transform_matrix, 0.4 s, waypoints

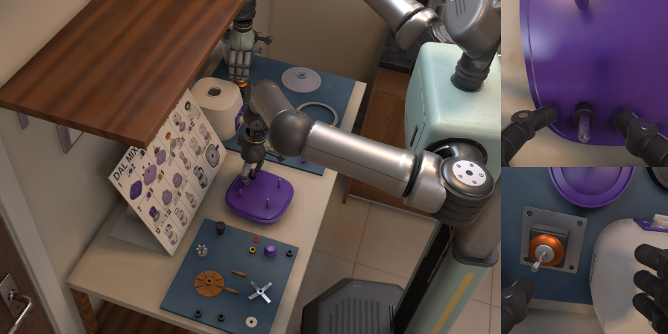R 593 -467 172, -1 -1 -100, 0 100 -1, 81, tips 0 -50 145, 23 49 146, 0 49 146, -23 49 146. L 504 -110 57, 0 -1 -100, 39 92 -1, 45, tips 0 34 144, 23 -100 131, 0 -30 146, -23 -100 131. Base. Camera 427 989 1291, 5 -67 -74, -99 -13 5
right matrix: -1.000 0.000 -0.009 0.593 0.000 1.000 -0.006 -0.467 0.009 -0.006 -1.000 0.172; gripper: 0.081; thumb: 0.000 -0.050 0.145; index: 0.023 0.049 0.146; middle: 0.000 0.049 0.146; ring: -0.023 0.049 0.146
left matrix: -0.920 0.392 0.002 0.504 0.392 0.920 -0.009 -0.110 -0.005 -0.007 -1.000 0.057; gripper: 0.045; thumb: 0.000 0.034 0.144; index: 0.023 -0.100 0.131; middle: 0.000 -0.030 0.146; ring: -0.023 -0.100 0.131
base: 0.000 0.000 0.000

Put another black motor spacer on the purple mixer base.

right matrix: -1.000 0.000 -0.001 0.593 0.000 1.000 -0.001 -0.467 0.001 -0.001 -1.000 0.171; gripper: 0.083
left matrix: -0.920 0.392 0.004 0.504 0.392 0.920 0.001 -0.110 -0.004 0.003 -1.000 0.060; gripper: 0.044; thumb: 0.000 0.032 0.144; index: 0.023 -0.103 0.129; ring: -0.023 -0.103 0.129
base: 0.000 0.000 0.001
